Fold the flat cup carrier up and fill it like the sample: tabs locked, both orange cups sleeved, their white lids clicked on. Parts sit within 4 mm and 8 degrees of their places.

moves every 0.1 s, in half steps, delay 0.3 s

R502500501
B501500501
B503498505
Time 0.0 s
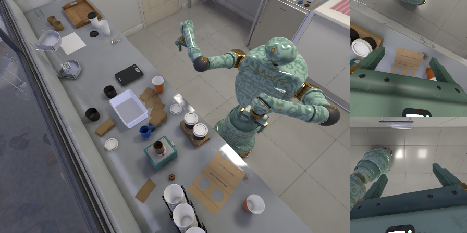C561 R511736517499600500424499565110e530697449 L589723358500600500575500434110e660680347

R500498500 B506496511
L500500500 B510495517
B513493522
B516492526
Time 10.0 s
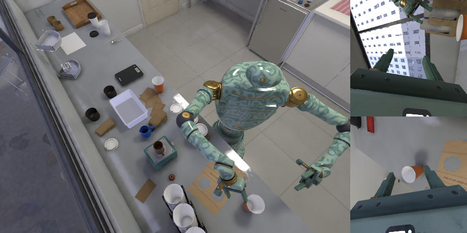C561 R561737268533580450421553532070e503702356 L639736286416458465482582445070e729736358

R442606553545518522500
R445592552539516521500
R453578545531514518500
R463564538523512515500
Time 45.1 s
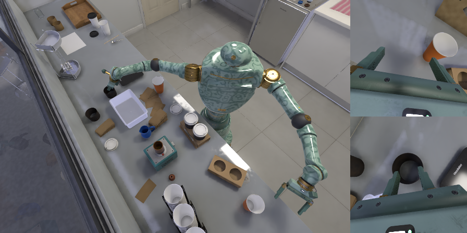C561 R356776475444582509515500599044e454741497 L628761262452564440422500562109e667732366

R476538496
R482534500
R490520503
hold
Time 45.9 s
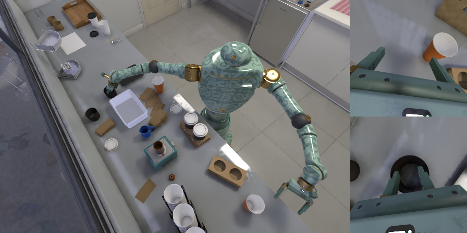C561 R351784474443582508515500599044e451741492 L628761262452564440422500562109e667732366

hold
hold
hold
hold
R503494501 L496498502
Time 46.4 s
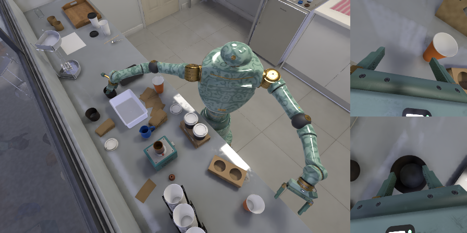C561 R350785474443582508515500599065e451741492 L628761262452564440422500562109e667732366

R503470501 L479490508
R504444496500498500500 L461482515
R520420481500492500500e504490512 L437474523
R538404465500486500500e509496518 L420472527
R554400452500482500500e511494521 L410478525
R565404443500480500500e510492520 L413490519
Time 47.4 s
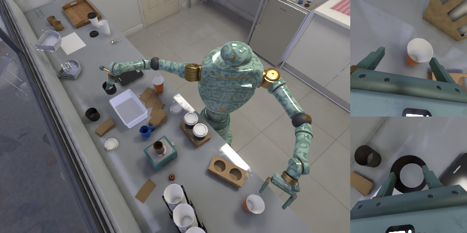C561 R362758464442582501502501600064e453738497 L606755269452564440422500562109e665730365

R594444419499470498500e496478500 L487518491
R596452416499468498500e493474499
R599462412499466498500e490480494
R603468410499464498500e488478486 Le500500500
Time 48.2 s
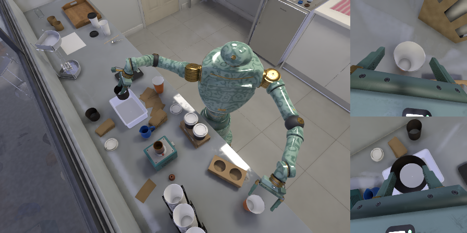C561 R403732428447581475457500590065e452729497 L596761266452564440422500562109e656732363

R609490409499462498500e475482450 L501498502
R609492409499460498500e475478441
R609494409499460498500e475478432
R609496409499460498500e476480420
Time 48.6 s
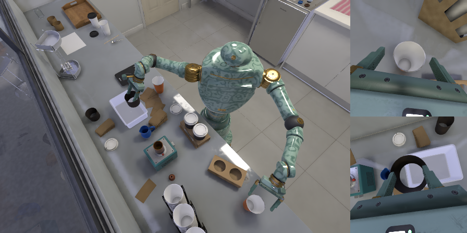C561 R425729410456581462435499576065e447725488 L596761266452564440422500562109e656732363

R609500409501460497500
R609500409501460497500
R612502410499458498500
R612502412497458499500
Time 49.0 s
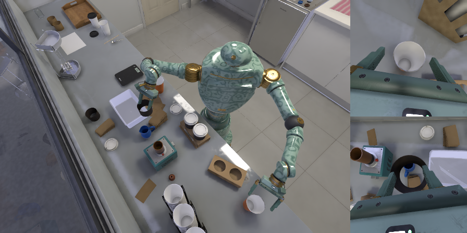C561 R445728393467582453418499557065e443722477 L596761266452564440422500562109e656732363

R611502413499460498500
R611504413499462498500e512482391
R611506413499462498500e520482394
R611508413499462498500
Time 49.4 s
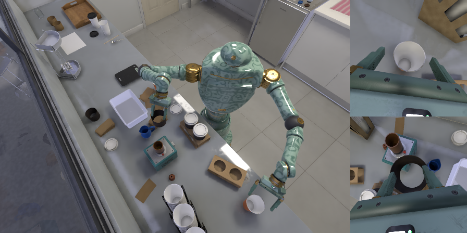C561 R471728372484582445404499527065e441717450 L596761266452564440422500562109e657732363

R612510415499462498500
R609512414499464498500
R608514416497466499500
R610518416497466499500
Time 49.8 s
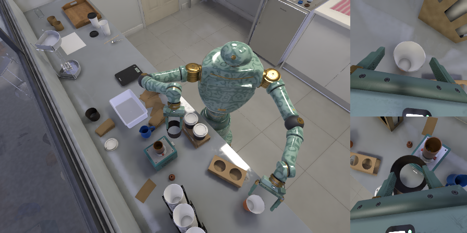C561 R491729356498582443400500504065e444714432 L596761266452564440422500562109e656732363

R608522416499468498500
R606528417499470498500
R604536421497472499500
R604544421497472499500
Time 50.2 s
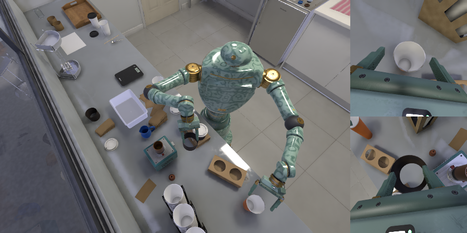C561 R514733338512582445402500478065e455716411 L596761266452564440422500562109e656732363

R601552425497474499500
R598560428497476499500
R592564438497480499500
R582564450499482498500
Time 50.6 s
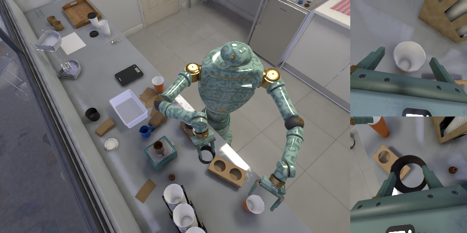C561 R539741319525583449410500456065e477723390 L596761266452564440422500562109e656732363

R564556468497486499500
R543544483497492499500
R521524494
hold
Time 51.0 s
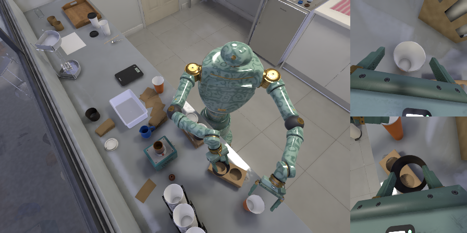C561 R555753307532583453417501444065e490729384 L596761266452564440422500562109e656732363

hold
hold
R525508501
R549518500
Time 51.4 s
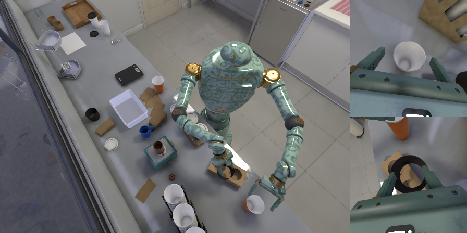C561 R561759305534582454419500441065e495733383 L596761266452564440422500562109e656732363

R565526501500498500500
R568528502
R562530502499500498500
R553530503
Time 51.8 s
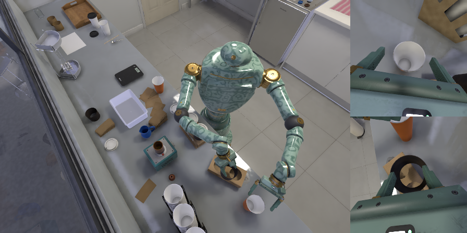C561 R568762305534582454419500441065e499733382 L596761266452564440422500562109e656732363

R532530502
R512530501
R501520502
hold
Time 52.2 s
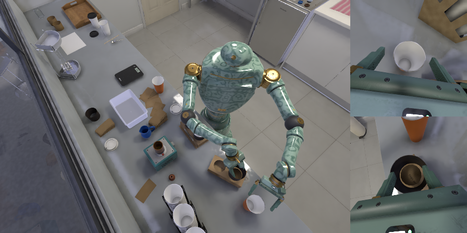C561 R581769305535582454419501441065e510737380 L596761266452564440422500562109e656732363

hold
R498504501502500499490
R496504502502500499490
R498498501500500500494
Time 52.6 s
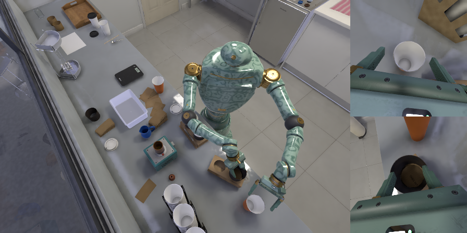C561 R581771305535581453420501441064e510738380 L596761266452564440422500562109e656732363

hold
hold
hold
R499496503 L498502501
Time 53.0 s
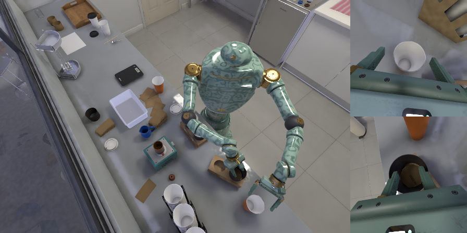C561 R581772305535581454420501441048e510739380 L596761266452564440422500562109e656732363

R496474506 L489514496499502498500
R490452512 L479528490
R469448522 L478534487
R445456532500500500540 L484532486
R418466546500500500540 L491520491
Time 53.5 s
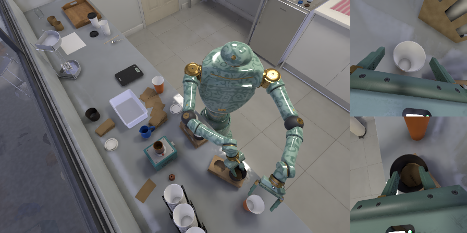C561 R581770306535581454420501441048e509738380 L595762266452564440422500563109e655732363

R396474557500500500540
R384482563502500499522
R382486564
R384492563501498502500
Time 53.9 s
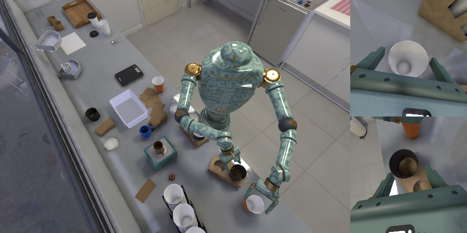C561 R567760313535581453419501441099e490735385 L591769263452564441422500563109e648735362

R385496565
R389496560
R398496556
R419498543
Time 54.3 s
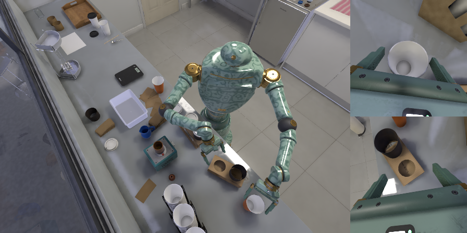C561 R542758327535581453420501441110e467735399 L591769263452564440422500563109e648735362

R444500531
R472502516
R492500506
hold
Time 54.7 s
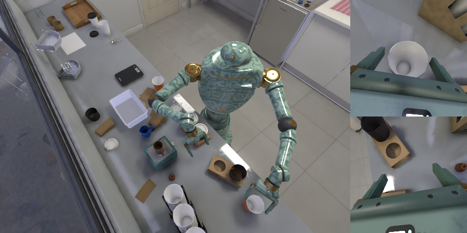C561 R523757337535581453420501441110e454735413 L591769263452564440422500563109e648735362

hold
L500498500500500500478
hold
hold
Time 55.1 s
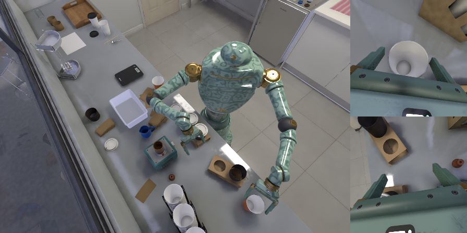C561 R521757338535581454420501440110e454734414 L591769263452564440422500563109e648735362

hold
hold
hold
hold
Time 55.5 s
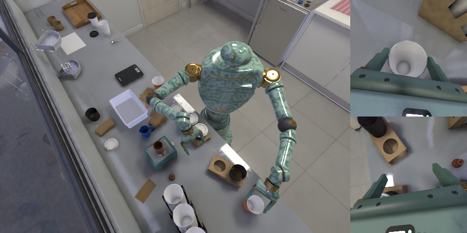C561 R520757338535582454420501440110e454734414 L591769263452564440422500563089e648735362

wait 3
R474488502500496500500 L501472502
R448476508501492502500 L502442504500504500500
R442476523501490502500 L508434512500512500500
R470490520 L508464512
L504490504
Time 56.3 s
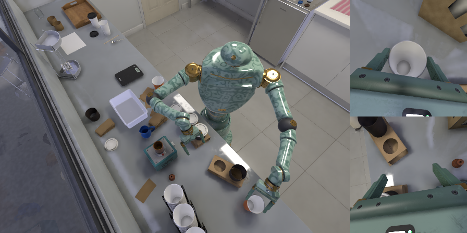C561 R517756338536582455421501439110e452733417 L592765263452564441422500563088e649732361

R503500501
hold
R499498503
hold
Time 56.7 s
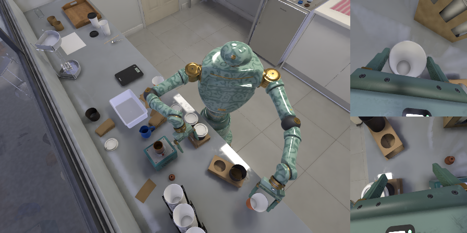C561 R511754341537582456423501436110e450732420 L593759264449565443426500567088e650730361

hold
R479488502500496500500 L500474500
R453476508501492502500 L502446504500504500500
R434470538502486504500 L513426516500516500500
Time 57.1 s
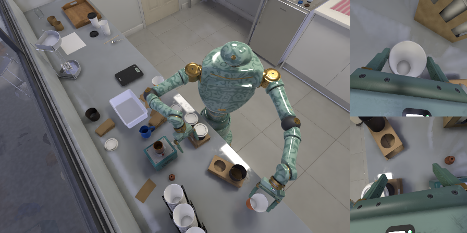C561 R511753341537582456423501436110e450732420 L592759264449565443426500567088e650730361

R431474573502480504500 L528426529500528500500
R439482600502476504500 L545432545500542500500
R445492617502472504500 L558442558500552500500
R453500624504466503500 L565452566500558500500
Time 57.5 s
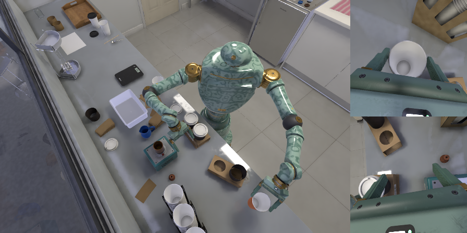C561 R501749346539583460428500430110e445729430 L594747266445565447431500572088e653723361

R459506628504464503500 L564462569501556502500
R463516631504462503500 L550472569501548502500
R468526632504460503500 L532484567501538502500
R474538630503460501500 L507500555500526500500
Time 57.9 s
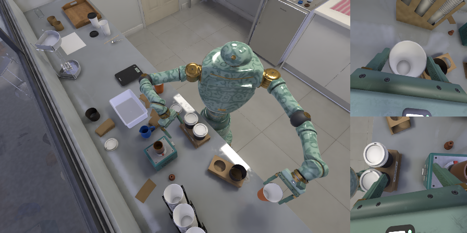C561 R489748370545584470445499416110e440723455 L607736278429565471463501593088e659717363

R478548625502462499500e531462605 L488514539500518500500
R482560621503462496500e533476593 L486512521
R489570615503464496500 L492506506502504499500
R495580610503466496500
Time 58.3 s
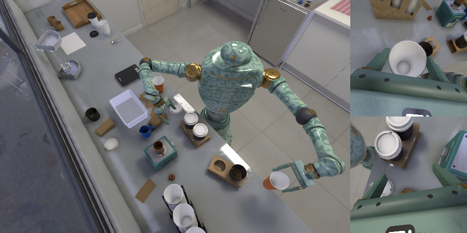C561 R483753394549585482467499406110e443714475 L612733289424564488485500599088e665717365

R504586601501468497500 L501498502
R514592585500472496500
R520590566500478496500e507514514
R521576541501486497500e498518501
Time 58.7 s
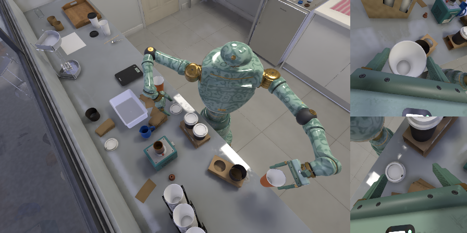C561 R480770421555583497495500400110e452710495 L610735292424564492489500599088e666718365

R519554520500492500500
R511528508501496502500
hold
hold
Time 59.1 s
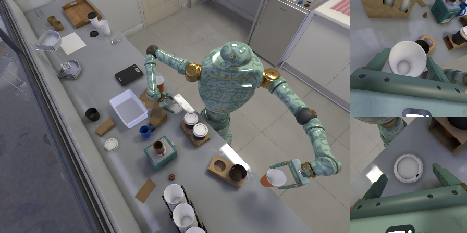C561 R484788433558582505509500400110e452713496 L610735292424564492489500599088e666718365

R500498500500500500500
L496500502
L476500510
L454498521
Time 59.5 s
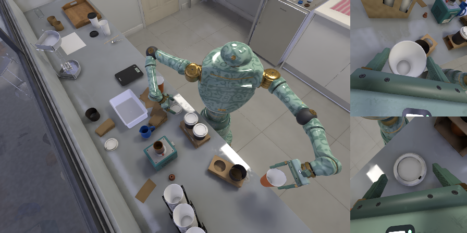C561 R485790434557582506511500401110e452713496 L610735292424564492489500599088e666718365

L438498529
L433498532
L431498532
L429496533
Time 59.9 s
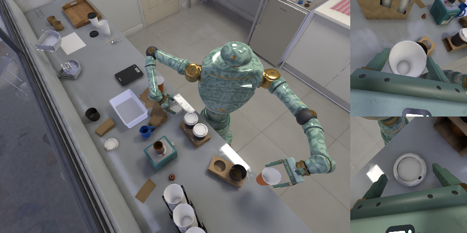C561 R485790434557582506511500401110e451713496 L602735296424565492489500599088e667720366

L429498533
L433504532501500502500
L445522528
L461548520
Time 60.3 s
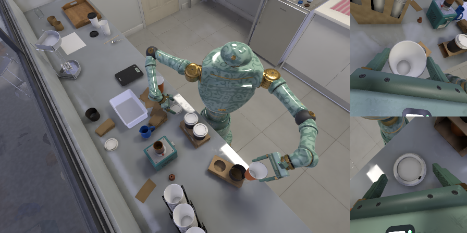C561 R485790434557582506511500401110e451713496 L587735303424565491489500599088e666722365

L482574509
L495590503
L501590502
L503584501
